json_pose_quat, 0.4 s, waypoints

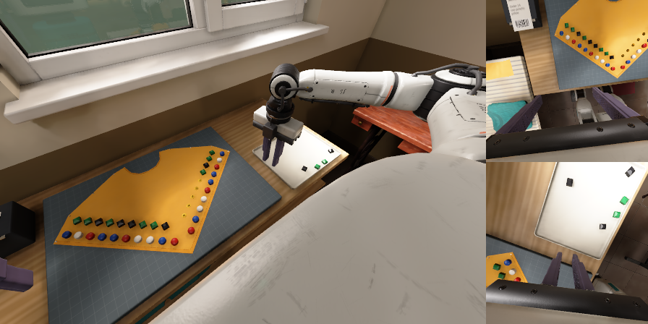R 397 -362 871, 0 0 -100, -97 -23 0, 26. L 340 230 1040, 0 0 -100, 0 -100 0, 128. Base. Camera 132 -47 1323, 52 -39 -76, -60 -80 0
{"right": {"position": [0.397, -0.362, 0.871], "rotation": [0.003, -0.783, 0.622, 0.000], "gripper": 0.026}, "left": {"position": [0.340, 0.230, 1.040], "rotation": [0.001, 1.000, 0.000, 0.000], "gripper": 0.128}, "base": [0.000, 0.000, 0.000]}

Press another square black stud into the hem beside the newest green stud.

{"right": {"position": [0.327, -0.472, 0.850], "rotation": [-0.001, -0.823, 0.568, -0.002]}, "left": {"rotation": [0.000, 1.000, 0.000, 0.000]}}
